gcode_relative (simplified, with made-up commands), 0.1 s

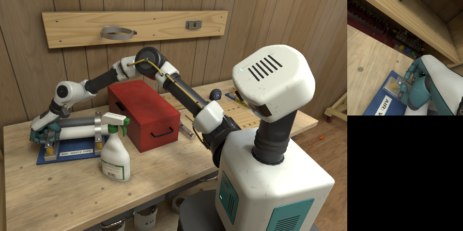R 600 -446 78, 0 1 -100, 99 13 0, 3, tips 18 33 107, 18 58 108, 7 44 68, -10 41 60, -22 40 55. Base. Camera 349 317 666, -24 -81 -53, -97 24 8

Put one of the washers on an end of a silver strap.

G91 G1 X-0.2 Y0.1 Z-1.7 A0.0 B0.0 C0.0 S0.6
